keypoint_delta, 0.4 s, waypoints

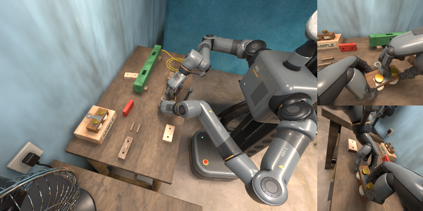R 129 620 578, 2 100 1, -81 2 -58, 23, tips 17 28 123, 25 65 125, 6 70 125, -13 41 65. L 103 646 509, 23 82 52, 97 -14 -21, 43, tips 17 -17 123, 26 -76 125, 6 -77 125, -14 -43 56. Base. Camera 674, 5 78 62, 100 -6 0

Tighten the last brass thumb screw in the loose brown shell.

R500499502467500495531499500t500504501i500496500m500492499r500500502 L499501500487501503516497496t503473493i500513497m499514496r500500500 B500500500
